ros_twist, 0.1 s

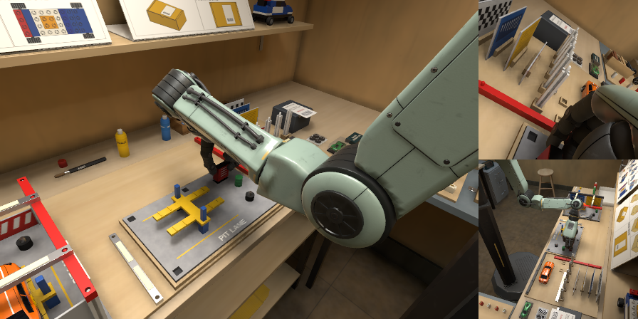R 328 -417 872, 0 -2 -100, -80 -60 2, 30, tips 20 31 148, 32 83 151, 8 78 148, -13 52 68. Base. Camera 326 148 1292, -6 -82 -57, -100 2 8

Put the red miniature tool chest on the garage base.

twist: {linear: {x: -0.002, y: 0.008, z: -0.002}, angular: {x: -0.09, y: 0.00, z: -0.12}}
gripper: {position: 0.016}
thumb: {thumb_x: 0.000, thumb_y: -0.010, thumb_z: 0.005}
index: {index_x: 0.000, index_y: 0.010, index_z: 0.005}
middle: {middle_x: 0.000, middle_y: 0.000, middle_z: 0.000}
ring: {ring_x: 0.000, ring_y: 0.000, ring_z: 0.000}
cmd_vel: {linear: {x: 0.000, y: 0.000}, angular: {z: 0.00}}
